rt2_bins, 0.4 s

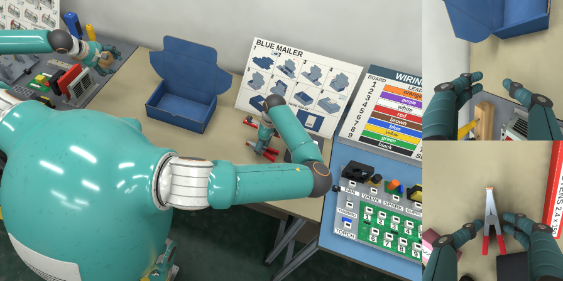R 450 -355 822, -1 -1 -100, 99 -16 -1, 34, tips 0 -26 145, 12 26 146, -12 26 146. L 483 277 986, 62 -25 -74, -76 0 -64, 34, tips 0 26 145, 12 -25 147, -12 -25 146. Base. Camera -243 -363 1734, 57 17 -80, 36 -93 5

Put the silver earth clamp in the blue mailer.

0 128 128 128 128 128 128 206 128 133 128 128 123 128 128 122 128 128 128 128 128 128 128 187 128 128 128 128 128 128 128 128 128 128 128 128
